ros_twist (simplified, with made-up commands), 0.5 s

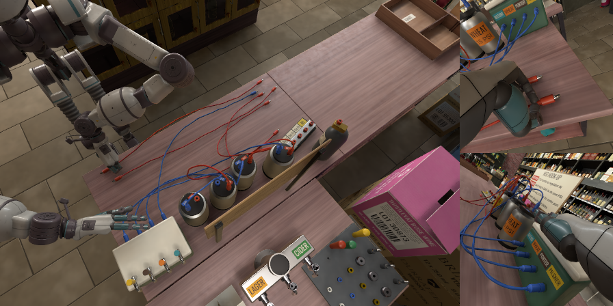R 867 -72 150, 28 38 -88, 49 73 47, 36, tips 73 128 92, 38 178 119, 6 190 126. L 536 -24 -2, 2 -14 -99, -98 -17 0, 0, tips 25 -47 133, 28 -66 135, 9 -54 91. Base. Camera 1188 134 1184, -30 27 -91, 58 81 4

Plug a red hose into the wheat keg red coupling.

right_twist: {linear: {x: 0.000, y: 0.000, z: 0.000}, angular: {x: 0.00, y: 0.00, z: 0.00}}
right_gripper: {position: 0.036}
right_thumb: {thumb_x: 0.000, thumb_y: 0.000, thumb_z: 0.000}
right_index: {index_x: 0.000, index_y: 0.000, index_z: 0.000}
right_middle: {middle_x: 0.000, middle_y: 0.000, middle_z: 0.000}
left_twist: {linear: {x: 0.000, y: 0.000, z: 0.011}, angular: {x: 0.00, y: 0.00, z: 0.00}}
left_gripper: {position: 0.000}
left_thumb: {thumb_x: -0.002, thumb_y: 0.005, thumb_z: 0.003}
left_index: {index_x: -0.002, index_y: -0.006, index_z: 0.005}
left_middle: {middle_x: 0.000, middle_y: -0.001, middle_z: -0.012}
cmd_vel: {linear: {x: 0.000, y: 0.000}, angular: {z: 0.000}}
